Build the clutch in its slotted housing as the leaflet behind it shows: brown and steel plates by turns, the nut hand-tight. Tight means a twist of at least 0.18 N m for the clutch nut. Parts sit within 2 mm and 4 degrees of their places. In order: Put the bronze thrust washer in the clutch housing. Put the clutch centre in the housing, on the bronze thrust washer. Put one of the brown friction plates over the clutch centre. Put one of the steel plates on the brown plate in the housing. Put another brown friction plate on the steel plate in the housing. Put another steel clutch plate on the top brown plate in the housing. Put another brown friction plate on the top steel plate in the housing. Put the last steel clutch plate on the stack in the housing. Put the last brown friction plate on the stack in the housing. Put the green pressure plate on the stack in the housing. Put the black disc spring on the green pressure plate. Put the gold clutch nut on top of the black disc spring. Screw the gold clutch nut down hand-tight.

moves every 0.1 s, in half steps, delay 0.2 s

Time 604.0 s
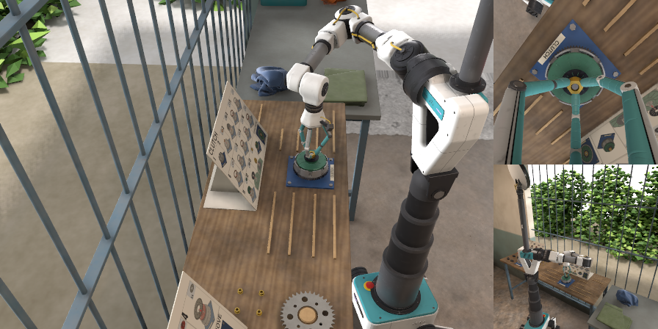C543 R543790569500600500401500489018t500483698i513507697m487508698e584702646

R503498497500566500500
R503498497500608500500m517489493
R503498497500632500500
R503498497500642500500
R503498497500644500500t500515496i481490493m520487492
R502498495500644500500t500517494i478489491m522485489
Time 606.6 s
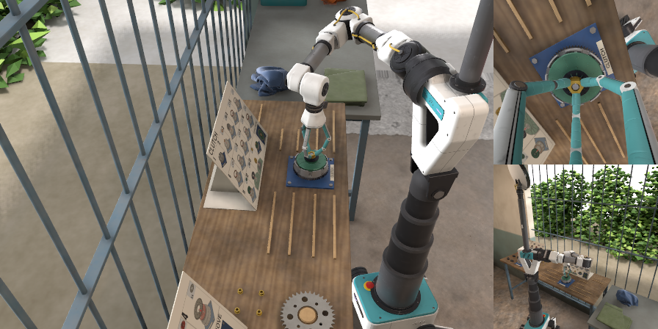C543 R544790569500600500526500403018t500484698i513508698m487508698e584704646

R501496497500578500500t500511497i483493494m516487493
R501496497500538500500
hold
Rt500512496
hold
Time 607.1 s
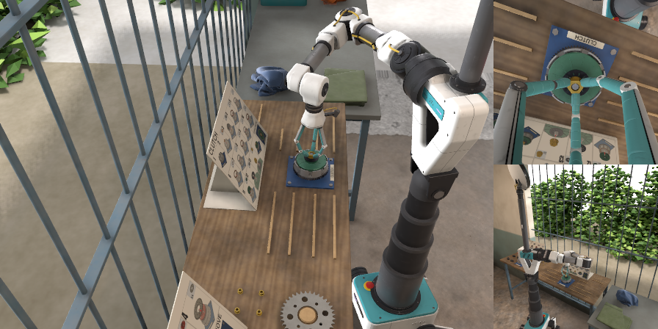C543 R544790569500600500463500407019t500483698i513508698m487508698e584704646

Rt500509497i487495496m512491495
Rt500503499i496498498m504497498
Rt500499500i501500500m499500500
Rt500499500i501501500m499501500
Rt500498500i501501500m499501500
Rt500498500i501501500m498501500
Rt500497500i502501500m498501500
Rt500499500
R503498497500492500500t500499500i502502500m497502500
R503498497500454500500t500499501i503502501m496502501
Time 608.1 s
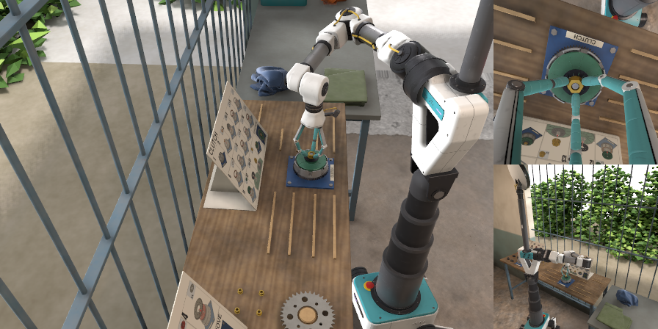C543 R543790569500600500462500407027t500479698i517510698m484510699e584704646

R503498497500412500500t500498501
R501498497500376500500
R502498499501362502500t500499500e505486502
R502498499501356502500
R502498499501354502500
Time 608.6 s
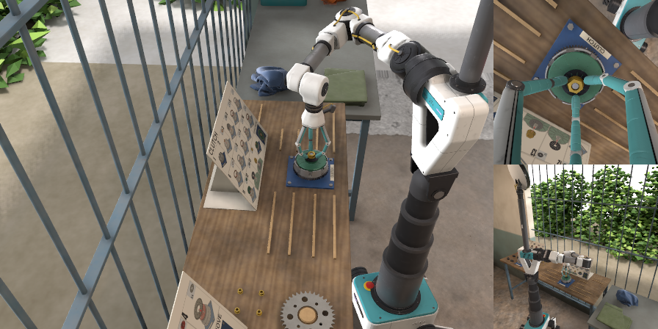C543 R543790569500600500518500402033t500477699i520511699m480512700e584704646

R503498497500354500500
R503498497500354500500
R503498497500354500500
R503498497500354500500
R501498497501354502500
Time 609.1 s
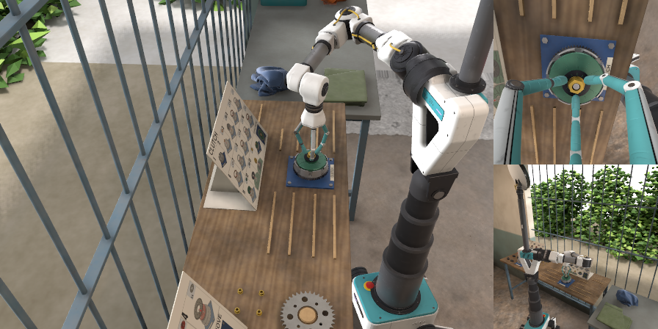C543 R543790569500600500593500463033t500477699i520511699m480512700e584703646

R501498497501354502500
R501496497501354502500
R504496499500354500500
R504496499500354500500
R504498499500354500500
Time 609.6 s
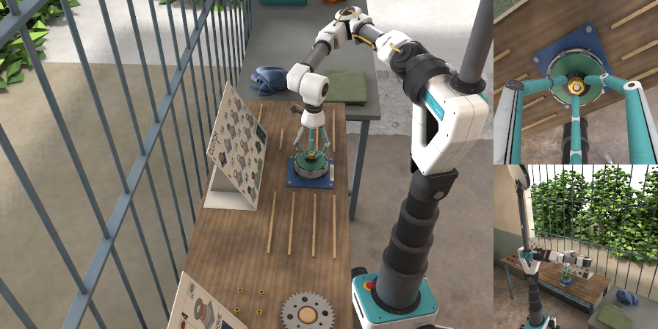C543 R543790569500600500581500559033t500477699i520511699m480512700e584703646

R501498497500354500500
R501498497500354500500
R501498497500354500500
R503498497500354500500
R503498497500354500500e503486503
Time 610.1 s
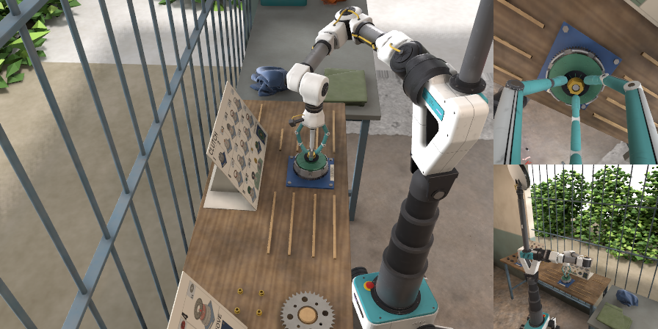C543 R543790569500600500493500600033t500477699i520511699m480512700e584703646

R503498497500354500500
R501498497500354500500
R502498499500354500500
R504498499500354500500
R504498499500362500500t500502500i499499500m501499500
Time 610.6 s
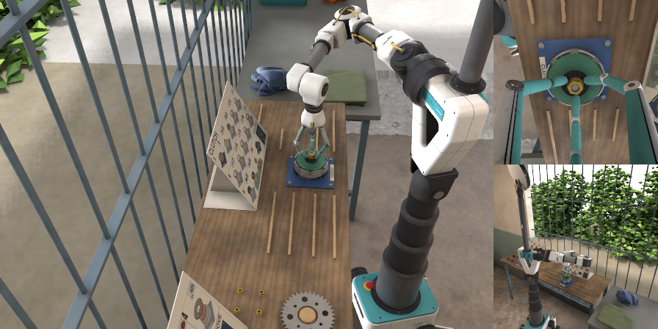C543 R543790569500600500412500547033t500477699i520511699m480512700e583702646

R503498497500400500500t500504499i495497499m506496498
R501500497500442500500t500501500i499499500m501499500
Rt500505499i494497498m507496498
Rt500499501i502501501m498501501
hold
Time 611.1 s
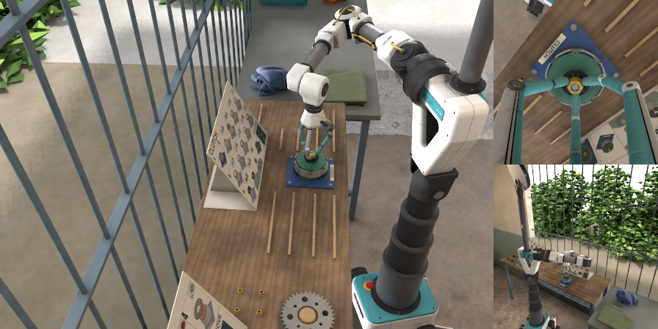C543 R543790569500600500401500485026t500480699i517510699m484509699e584702646

Rt500498501i501500501m498501501
Ri496498500
hold
Ri496498500
Ri496498500
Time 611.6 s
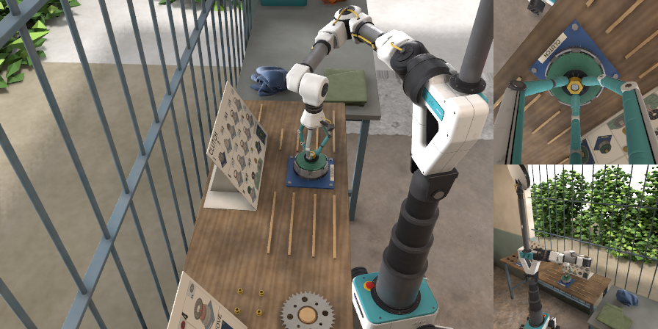C543 R543790569500600500401500484026t500479700i515508699m483510699e583702646

Rt500509498i491495497m510494497
Rt500518494i480489491m521488492
Rt500523491i472484486m528484487
R504498499500508500500t500514495i481489491m518490492
R502498499500546500500
R502496499500588500500
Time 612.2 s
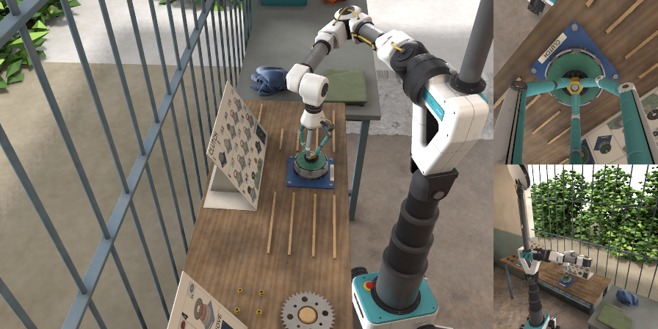C543 R543790569500600500401500485019t500483698i512507699m486508698e584702646

R501496497500624500500
R503496497500640500500
R503496497500644500500
R503496497500646500500
R503496497500646500500
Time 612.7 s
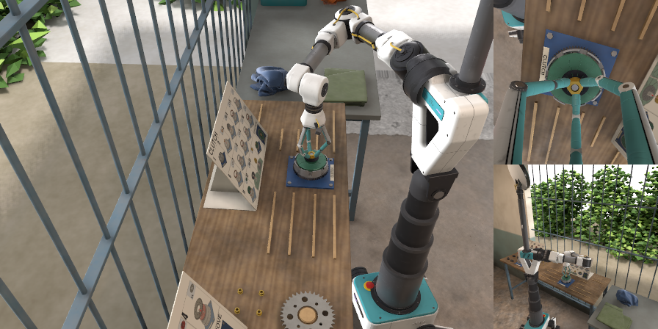C543 R543790569500600500418500557019t500483698i513507699m486509698e584702646

R503496497500646500500
R503496497500646500500
R502496495500646500500t500514495i477488490m521487491
R502496495500646500500t500517494i474486488m523485489
R502496495500646500500t500519493i471484486m526483488
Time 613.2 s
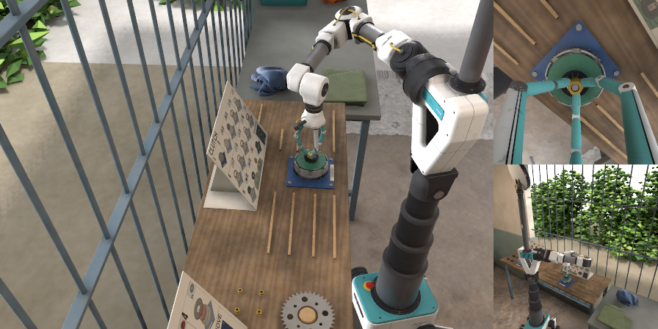C543 R543790570500600500505500600019t500484698i513508699m486509698e584703646

R502496495500646500500
R502496495500646500500
R502496495500646500500i471484486
R500496496500646500500e505490502
R500496494500646500500
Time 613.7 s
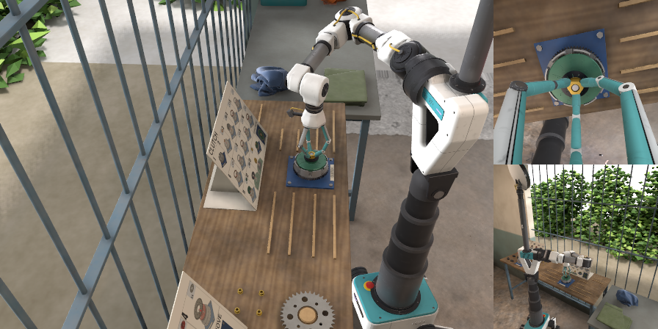C543 R544791570500600500587500549018t500484698i513508699m486509698e584703646

R500496494500648500500
R500496494500648500500
R500496496501646502500i472485487
R500496496501646502500
R499494496501646502500
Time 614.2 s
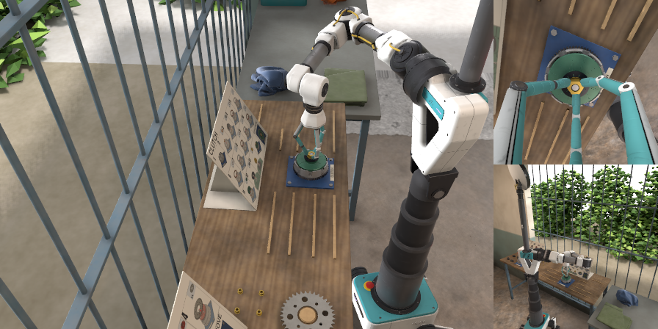C543 R544791570501600500588499452018t500484698i513508699m487509698e584703646

R499494496500646500500t500518494i470485486
R499494496500646500500
R499496496501646502500
R499496498501640502500
R499494498501602502500
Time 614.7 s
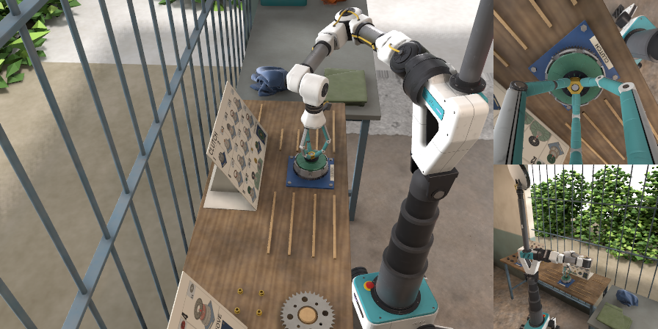C543 R544791569501600500506500400018t500484698i513507699m487508698e584704646

R499494498500558500500i470486486m526485488
hold
hold
hold
hold
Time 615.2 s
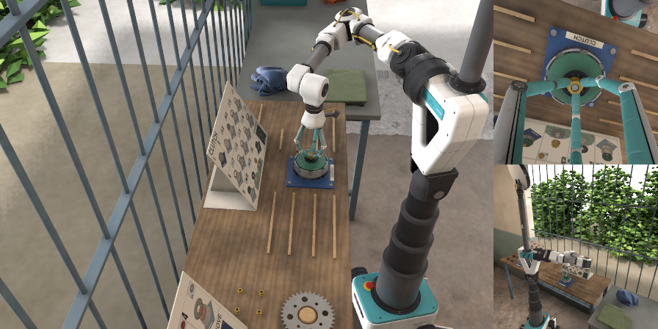C543 R544791569500600500462500407018t500484698i513507699m487508698e584704646

Rt500509497i484493494m514492495
Rt500501500i500500501m500500501
Rt500499500i501500500m499500500
Rt500499500i501501500m498501500
Rt500498499i501501499m498501499
Rt500498500i501501500m498502500
Rt500497500i502502499m497502500
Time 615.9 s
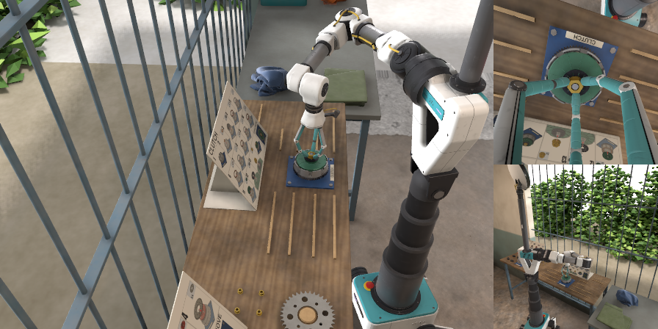C543 R543790569500600500462500407023t500481699i515508700m485509699e584704646

Rt500499500m498501500
Ri504502500m498501500
Rt500499501m498501501
R504498499500476500500t500498501m498501501
R504498499500434500500i501501500m498500501
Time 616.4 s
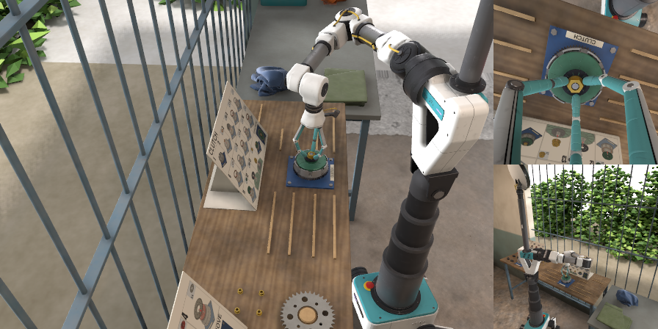C543 R543790569500600500462500407031t500478698i519511699m482511699e584704646

R503498497500392500500
R503498497501366502500t500499500m499500500e503486501
R501498497501358502500
R501498497501356502500
R501498497500354500500
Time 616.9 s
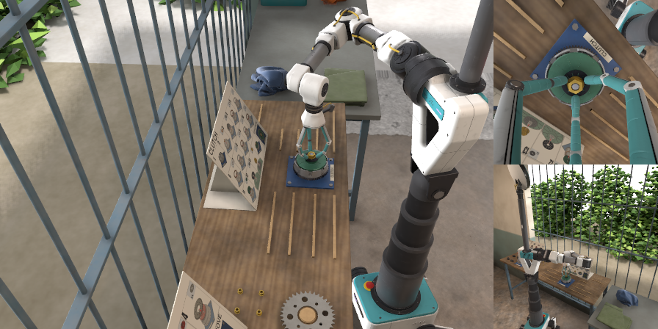C543 R543790569500600500527500404034t500476699i520512699m480512700e584703646

R503498497500354500500
R503498497500354500500
R504498499500354500500
R504498499500354500500
R502498499500354500500
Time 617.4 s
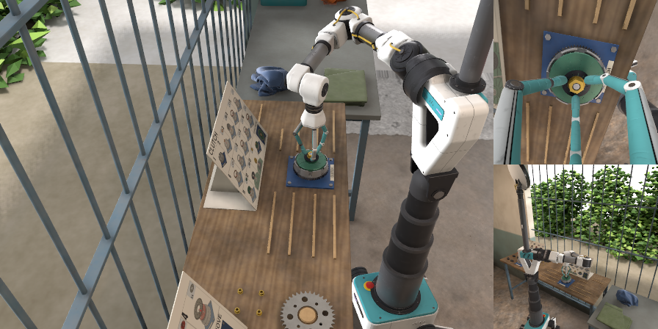C543 R543790569500600500596500472034t500476699i520512699m480512700e584703646

R501498497500354500500
R501498497501354502500
R501498497501354502500
R503496497500354500500
R503496497500354500500
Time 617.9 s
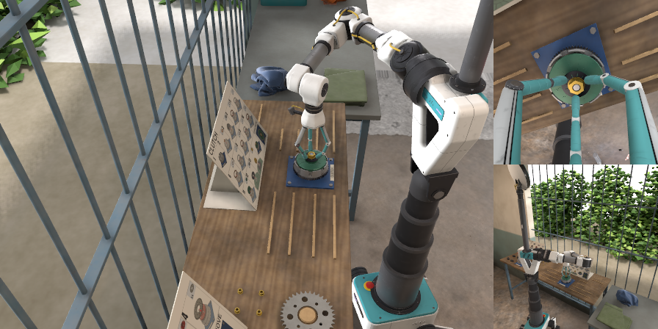C543 R543790569500600500575500566034t500476699i520512699m480512700e584703646

R503496497500354500500
R501498497500354500500
R502498499500352500500
R502498499500352500500
R502498499500354500500
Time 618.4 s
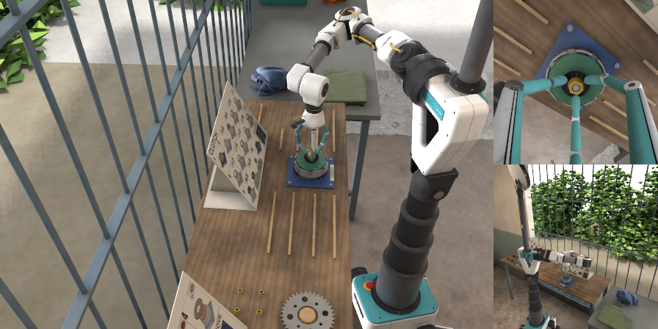C543 R543790569500600500484500599034t500476699i520512699m480512700e584703646

R503498497500354500500
R503498497500354500500
R503498497500354500500
R503498497500354500500e506486504
R503498497500378500500i499499500m502499500
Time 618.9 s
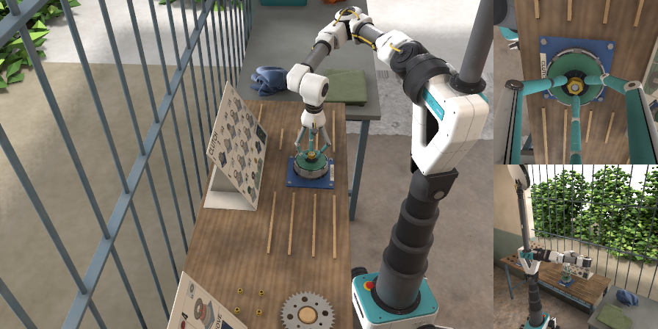C543 R543790569500600500408500538034t500476699i520512699m480512700e584703646

R501498497500420500500t500507498i492495497m509495497
R501500497t500501500i499499500m502499500
Rt500504499i494497499m506497498
Rt500505499i493496499m507496498
Rt500499501i502501501m497501501
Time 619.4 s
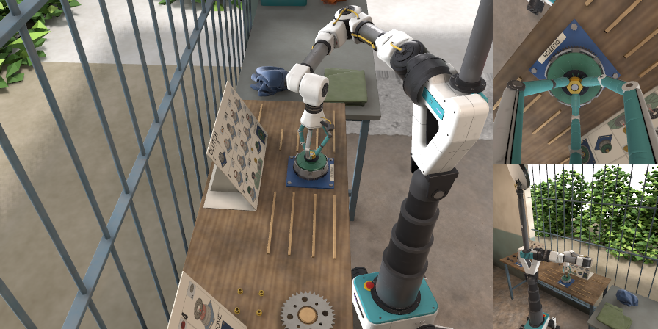C543 R543791569500600500401500484026t500479699i517509698m484509699e584702646

Ri502501501m498501501
Rt500506498i492495497m509495497
Rt500517495i478488492m522488492
Rt500522492i473484488m528484488
hold
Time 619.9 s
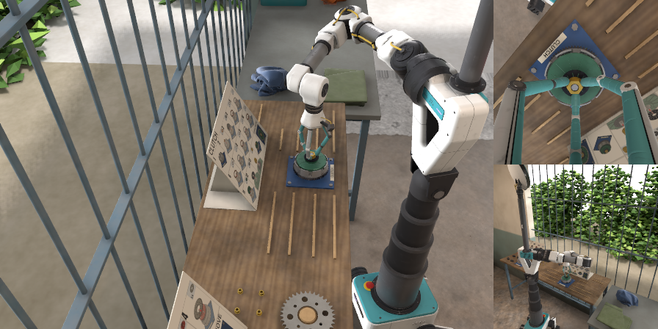C543 R543791569500600500401500484019t500482698i513507698m486508698e584702646

hold
R504498499500524500500
R504496499500568500500
R503496497500608500500i474486488
R503498497500634500500
R503496497500642500500
R503496497500646500500
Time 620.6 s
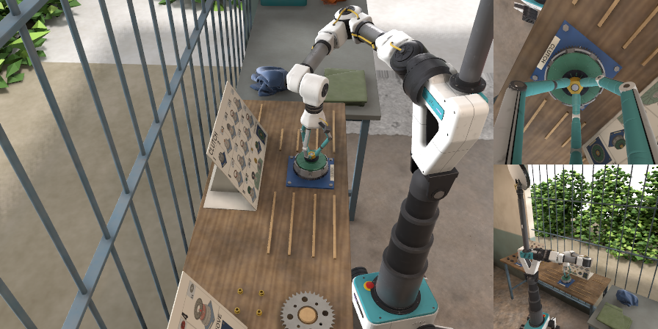C543 R543791569500600500402500521018t500483698i513507698m487508698e584702646

R503496497500646500500
R502496495500646500500
R502496495500646500500
R502496495500646500500t500518494i473486488m525483488
R502496495500646500500
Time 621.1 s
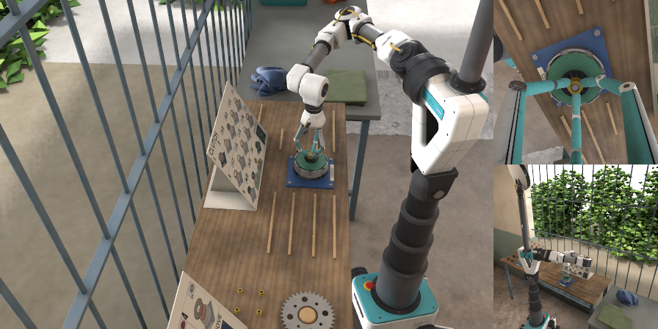C543 R543791570500600500465500594018t500484697i513507698m487509698e584703646

R502496495500646500500
R502496495500646500500
R500496496501648502500
R500496496501648502500
R500496496501646502500e505490502
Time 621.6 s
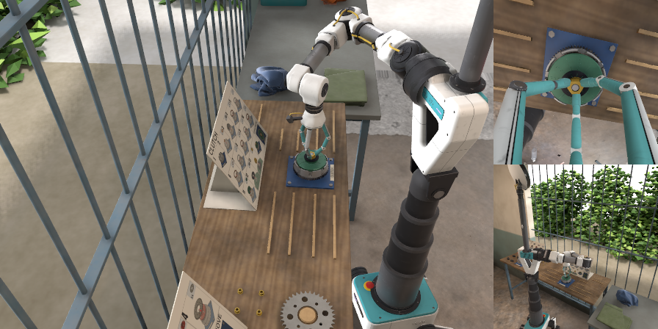C543 R544791570501600500561500580018t500484698i513508698m487509698e584703646

R500496496500646500500
R500496496500646500500
R499496496500648500500
R499496496500646500500
R499496496501646502500t500517494i472487487m525482487
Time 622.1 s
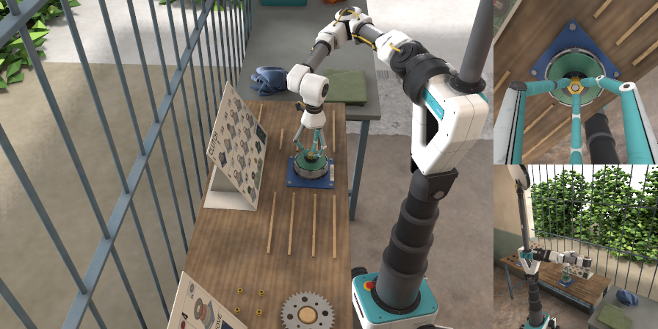C543 R544791570501600500600499491018t500484698i513507698m487509698e584703646

R499496496501646502500
R499496496501646502500
R499496496500648500500
R499496498500648500500
R499496498500648500500
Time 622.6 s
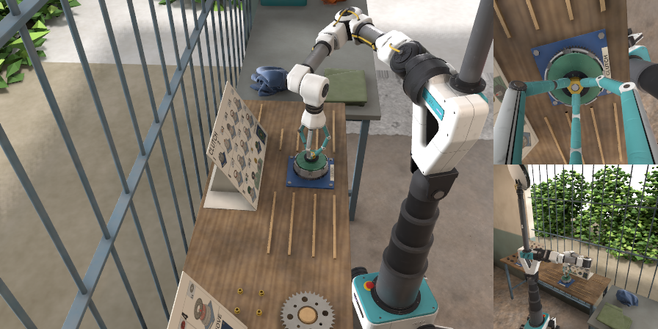C543 R544791569500600500545500411018t500484698i513507698m487508698e584704646

R499494498500622500500
R499494498500578500500
R499494498500538500500
hold
hold
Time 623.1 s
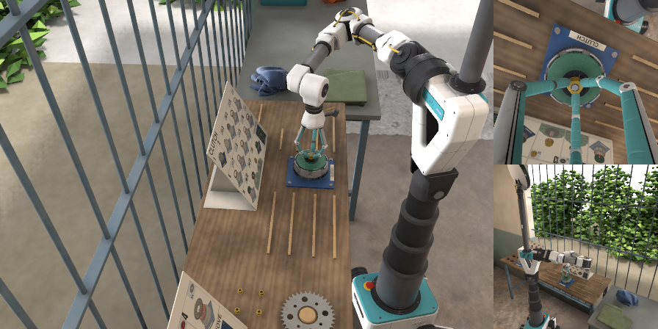C543 R544791569500600499465500406018t500483698i513507698m487508698e584704646

hold
Rt500513496i479490491m519487492
Rt500505499i493497498m507496498
Rt500499500i501500500m499500500
R502496499t500499500i501501500m499501500
Rt500499500i501501500m498501500
Rt500498500i501501500m498501500
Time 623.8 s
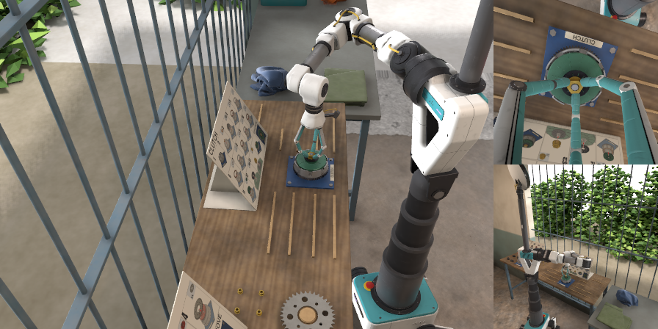C543 R543791569500600499461500408021t500481698i515508699m486508699e584704646

hold
Ri500501499
Rt500501499
Rt500499500i503502500m497501500
R503498497501492502500
R501498497501454502500t500498501i503502501m497502500
R501498497500412500500t500498501i502501501m498501501e503488501
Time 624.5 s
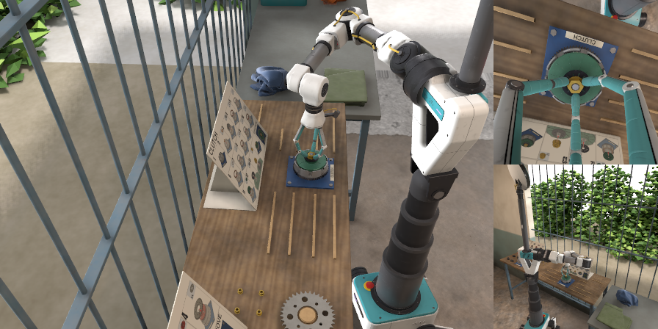C543 R543791569500600500462500407029t500479698i518511698m482510699e585704646

R501498497500376500500i502501501m498501501
R501496497500362500500
R503498497501356502500
R503498497501354502500
R503498497501354502500
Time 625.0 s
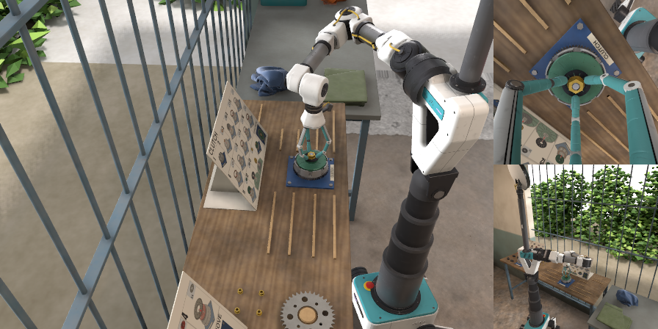C543 R543791569500600500536500407034t500477699i520512699m480512699e584703646

R501496497500354500500t500499500
R501496497500354500500
R503498497500354500500
R504498499500354500500
R504498499501354502500
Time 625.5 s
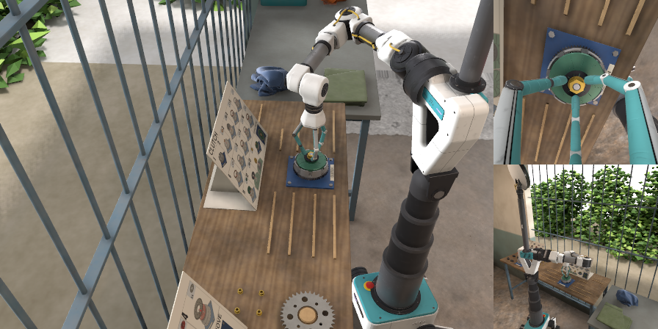C543 R543791569500600500598500481034t500476699i520512699m480512699e584703646

R502498499501354502500
R501498497501354502500
R501498497500354500500
R503498497500354500500
R503498497500354500500
